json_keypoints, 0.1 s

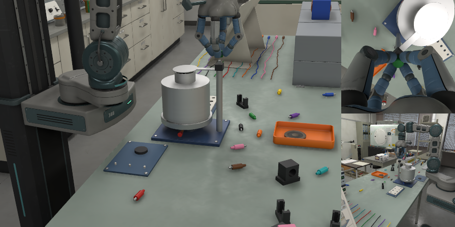R 513 28 251, 0 0 -100, -14 99 0, 15, tips 0 -17 156, 17 0 156, 0 17 156, -17 0 156. Base. Camera 904 -1099 567, -40 83 -39, 91 42 -4
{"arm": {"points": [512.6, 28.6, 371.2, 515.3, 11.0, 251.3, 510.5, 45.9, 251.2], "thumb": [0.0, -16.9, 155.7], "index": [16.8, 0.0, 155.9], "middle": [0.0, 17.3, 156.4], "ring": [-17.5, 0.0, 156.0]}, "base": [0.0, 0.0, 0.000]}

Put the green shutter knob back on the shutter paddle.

{"arm": {"points": [512.5, 28.7, 367.1, 514.3, 18.4, 247.2, 511.5, 38.6, 247.1], "thumb": [0.0, 4.5, 141.9], "index": [-15.9, 0.0, 132.6], "middle": [0.0, -16.9, 132.0], "ring": [15.4, 0.0, 132.7]}, "base": [0.2, 0.0, 0.000]}
